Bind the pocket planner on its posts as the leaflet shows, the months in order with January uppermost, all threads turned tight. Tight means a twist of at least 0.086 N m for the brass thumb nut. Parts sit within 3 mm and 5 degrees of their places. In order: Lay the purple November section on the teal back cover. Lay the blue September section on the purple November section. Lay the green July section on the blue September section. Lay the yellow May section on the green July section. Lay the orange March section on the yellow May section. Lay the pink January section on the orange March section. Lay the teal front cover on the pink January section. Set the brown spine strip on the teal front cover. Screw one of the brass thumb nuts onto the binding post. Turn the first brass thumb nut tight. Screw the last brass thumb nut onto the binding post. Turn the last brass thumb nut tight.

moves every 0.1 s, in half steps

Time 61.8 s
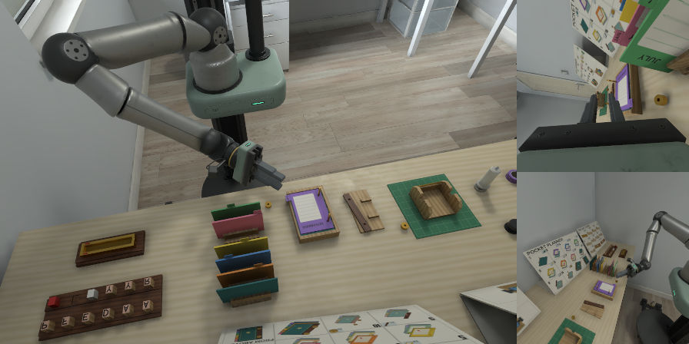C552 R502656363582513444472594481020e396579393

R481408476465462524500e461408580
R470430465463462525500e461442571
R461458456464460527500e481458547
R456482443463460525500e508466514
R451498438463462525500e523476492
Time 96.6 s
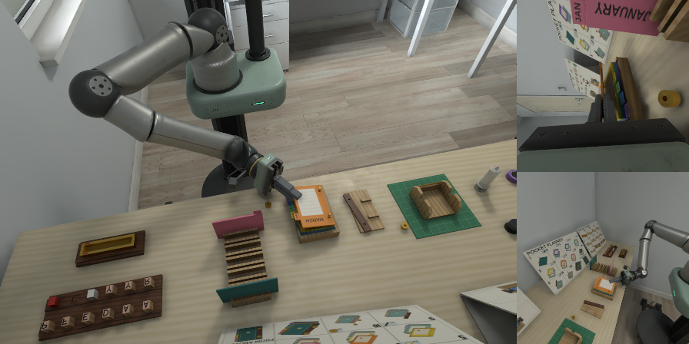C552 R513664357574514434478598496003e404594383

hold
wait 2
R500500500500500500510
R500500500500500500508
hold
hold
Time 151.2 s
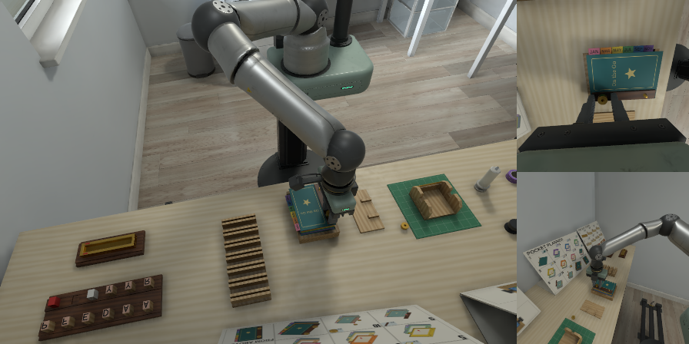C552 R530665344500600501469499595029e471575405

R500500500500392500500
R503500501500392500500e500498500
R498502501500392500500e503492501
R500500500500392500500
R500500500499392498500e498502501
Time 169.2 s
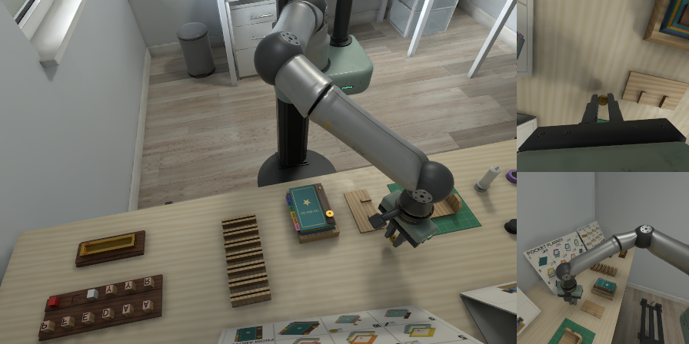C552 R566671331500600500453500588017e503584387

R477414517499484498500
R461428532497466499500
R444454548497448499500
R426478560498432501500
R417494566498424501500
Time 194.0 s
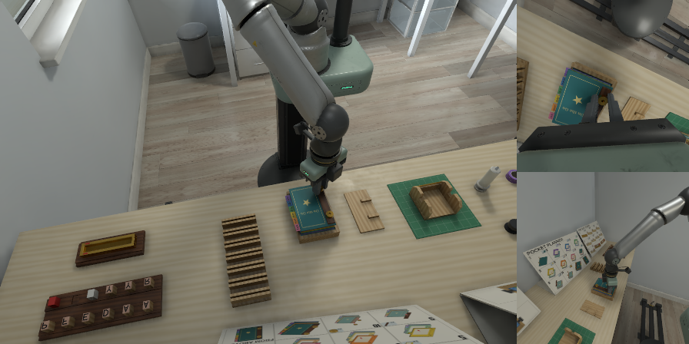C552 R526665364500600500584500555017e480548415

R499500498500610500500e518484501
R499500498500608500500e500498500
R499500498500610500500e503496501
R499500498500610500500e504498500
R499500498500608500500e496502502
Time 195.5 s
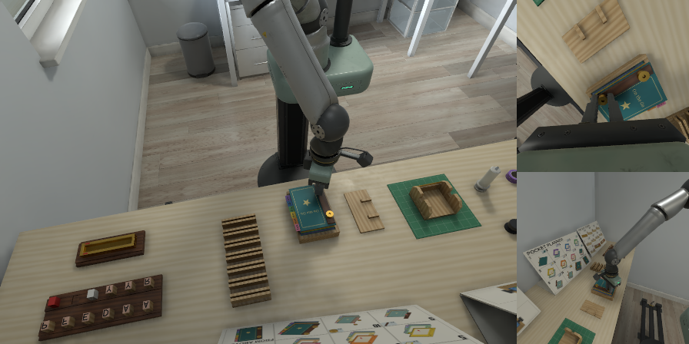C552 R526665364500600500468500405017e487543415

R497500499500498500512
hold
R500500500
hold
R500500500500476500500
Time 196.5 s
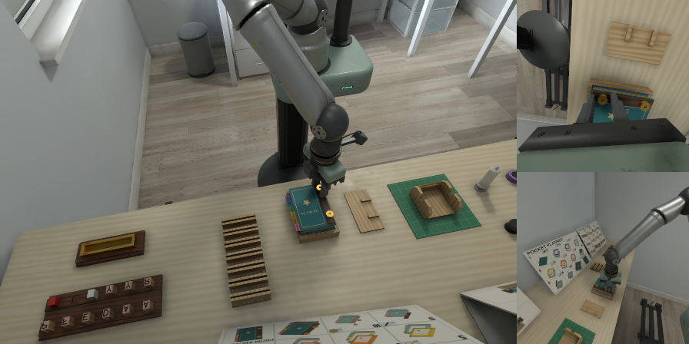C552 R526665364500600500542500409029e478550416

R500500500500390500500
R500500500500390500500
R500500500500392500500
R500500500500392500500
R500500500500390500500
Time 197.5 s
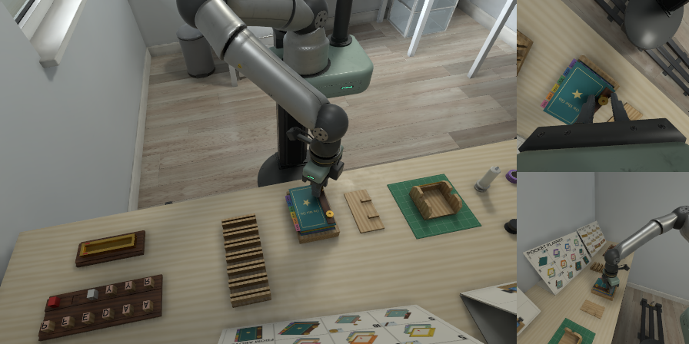C552 R526665364500600500550499587029e464567416

R501500502500390500500
R500500500498390501500
R500500500500392500500
R500500500500392500500e502498499
R500500500500392500500
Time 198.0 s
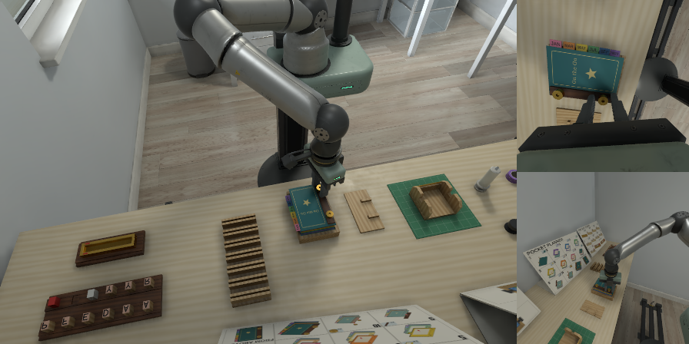C552 R526665364500600501451500587029e461571416

R500500500500390500500
R499500498500390500500e502498499
R500500500500390500500e506486499
R501500502500390500500
R498500501499392498500
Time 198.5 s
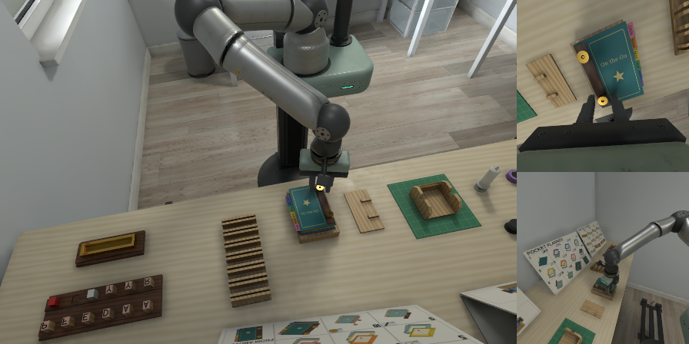C552 R526665364499600500400499501029e461571416

R500500500499416498500
R500500500500460500500
hold
hold
R500500500500500500492
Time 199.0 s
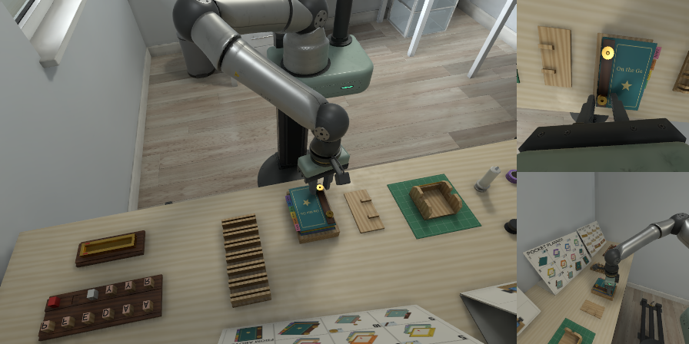C552 R526665364500600500407500464029e460574416

hold
R500500500500500500492
hold
R499500498500500500493
hold
R499500498500508500493
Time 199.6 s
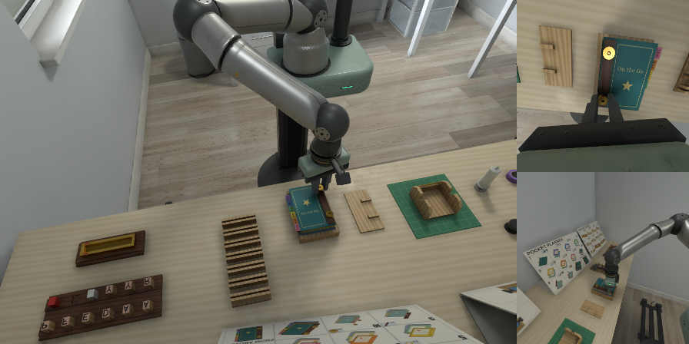C552 R526665364500600500407500463017e460574416

R499500498500548500500
R497500499500588500500
R497500499498608501500
R497500499499612503500
R499500498501612502500
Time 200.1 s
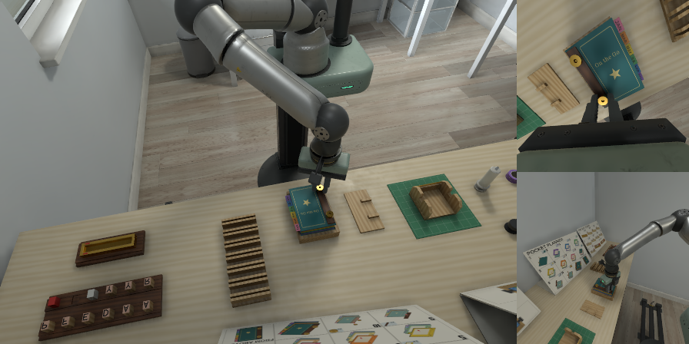C552 R526665364500600500404500528017e462569416

R499500498500612500500
R497500499500612500500
R497500499500612500500
R497500499501612502500
R499500498501612502500
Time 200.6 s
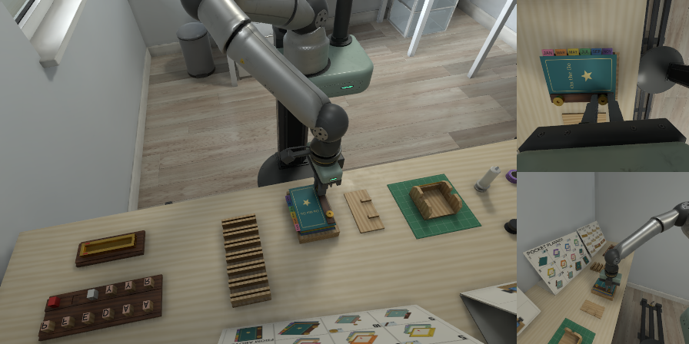C552 R526665364500600500487500599017e467561416

R499500498501612502500
R499500498500612500500
R499500498500612500500
R499500498500610500500
R499500498500610500500
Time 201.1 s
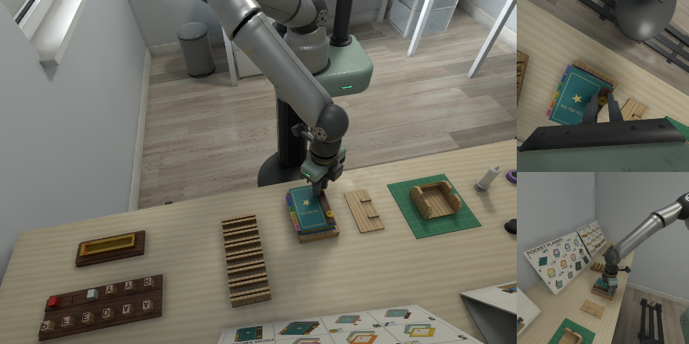C552 R526665364501600500573499569017e474553415

R499500498500612500500
R499500498501612502500
R499500498501612502500
R499500498498612501500e522482501
R499500498498612501500e508492503
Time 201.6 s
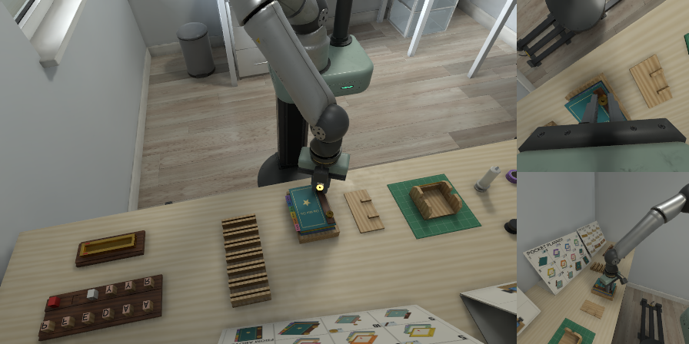C552 R526665364500600500592500462017e482546415

R499500498500612500500e504496500
R500500500500610500500e502498499
R500500500500610500500e496502502
R500500500500608500500
R500500500500594500500e520484500
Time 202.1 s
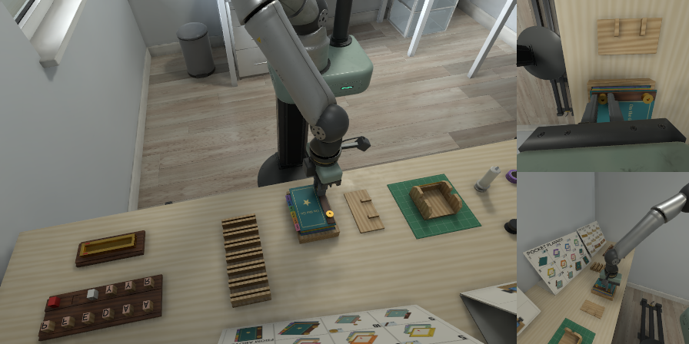C552 R526665364500600500513500401017e484545415

R502500499500572500500
R501500497499550498500
R501500497498534501500
R499500498498522501500
R501498497500512500500
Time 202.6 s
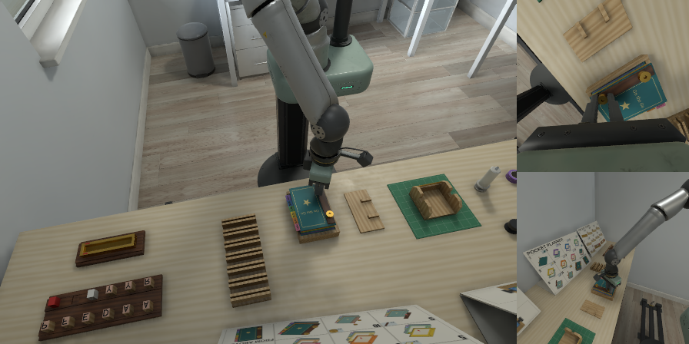C552 R526665364499600500470500404017e488543415

hold
R499500498
hold
hold
R499500498498500501512
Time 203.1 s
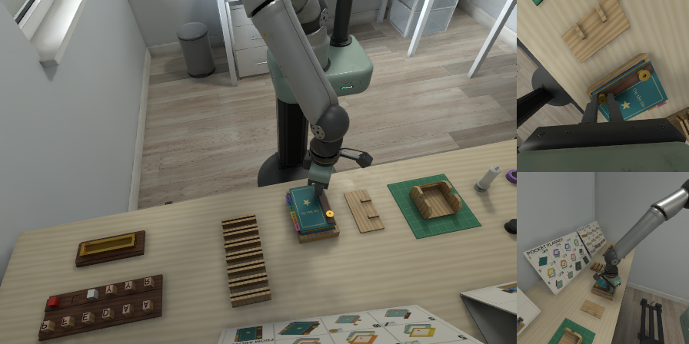C552 R526665364500600500467500406017e488543415

hold
R500500500500498500500
hold
hold
hold
R500500500500500500492
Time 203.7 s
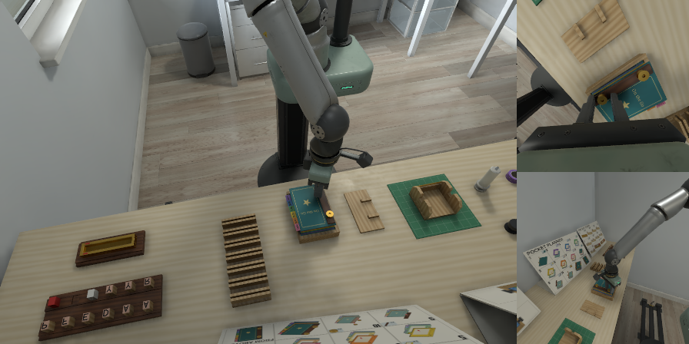C552 R526665364500600500467500405029e488542415

hold
hold
R500500500500500500492
hold
R499500498500500500492
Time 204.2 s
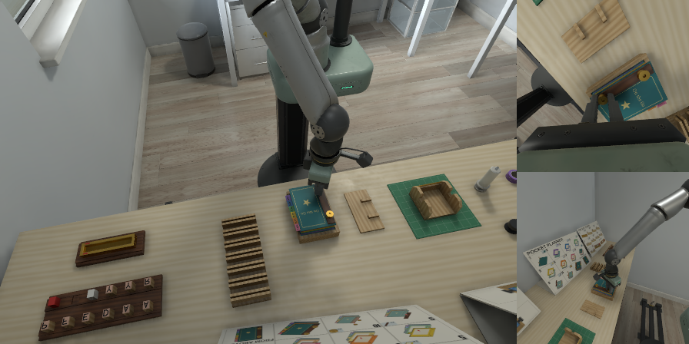C552 R526665364500600500467500406017e488542415

hold
hold
R499500498500516500500
R499500498500542500500
R499500498500550500500
R501500497498540501500
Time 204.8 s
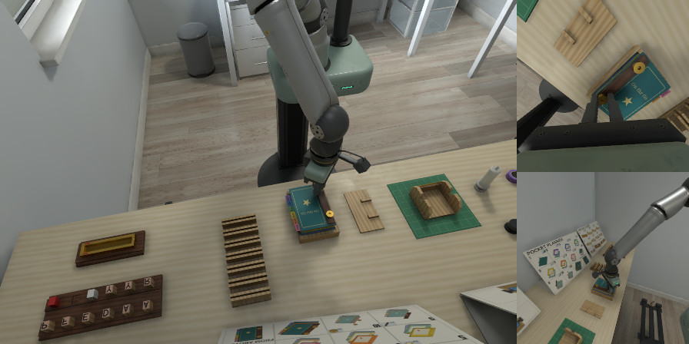C552 R526665364500600500446500416017e490541415

R501500497498528501500
R499500498500518500500
R499500498500510500500
hold
hold
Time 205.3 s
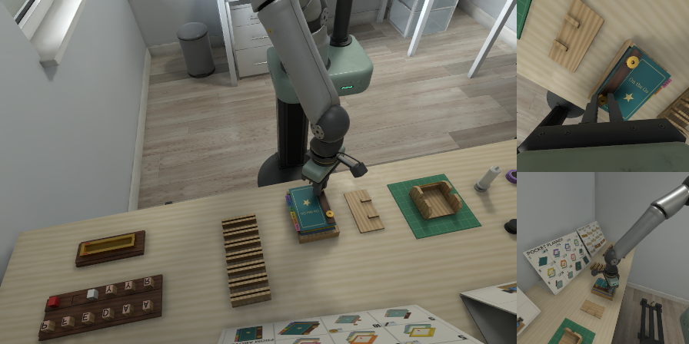C552 R526665364500600500435500424017e492540415

R499500498500502500512
hold
hold
hold
hold
hold
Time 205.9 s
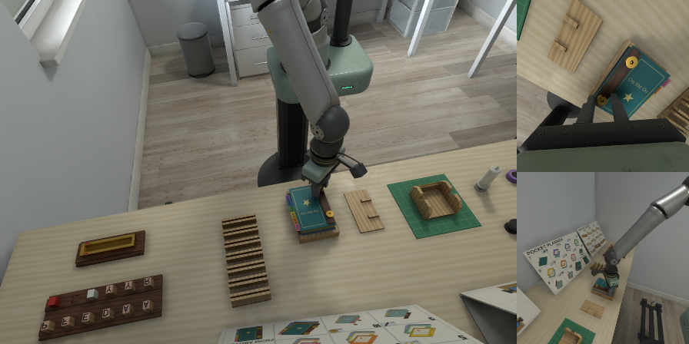C552 R526665364500600500434500425029e492540415

R500476500497500499500
R500452500496500500511
R500438500491500500500
R500434496487500499516
R499426494480500500500
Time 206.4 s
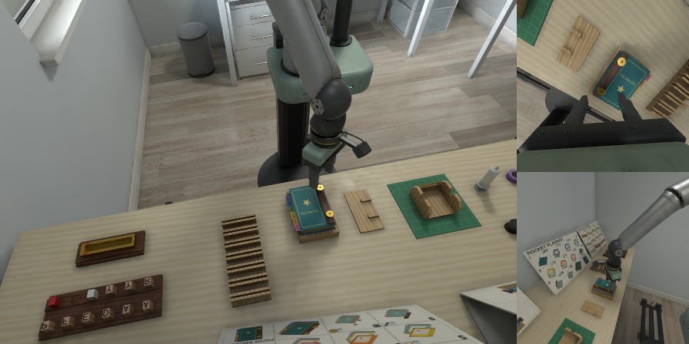C552 R526653363500600493434495425055e493532424

R500426496478500501500
R501454497485500500500
hold
hold
hold
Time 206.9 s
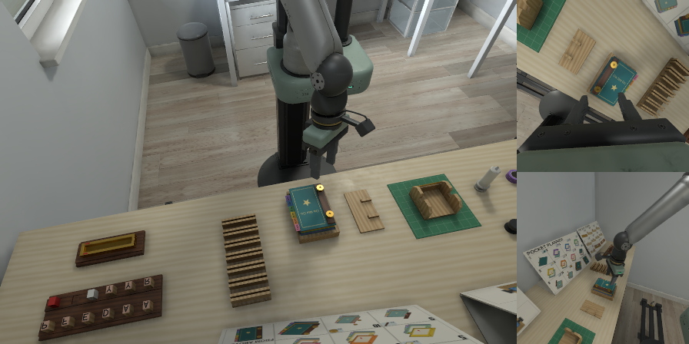C552 R526643363500598482434487426055e496525434

hold
hold
hold
hold
hold
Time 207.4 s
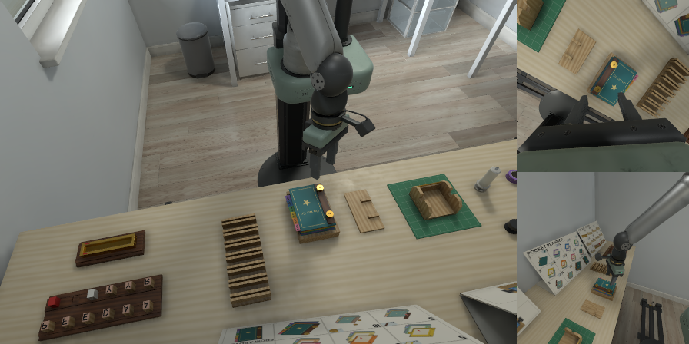C552 R526643363500598482434487426055e496525433

hold
hold
hold
hold
hold
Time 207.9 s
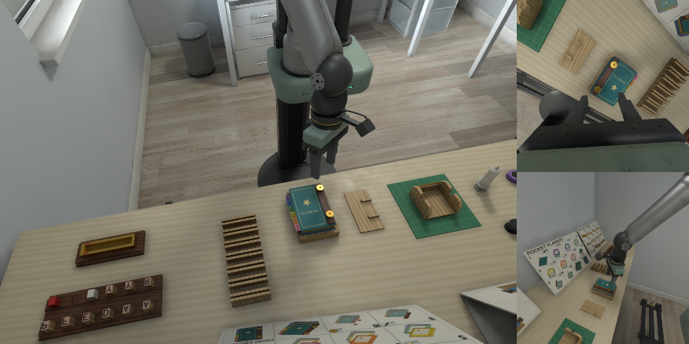C552 R526643363500598482434487426055e496525433

done
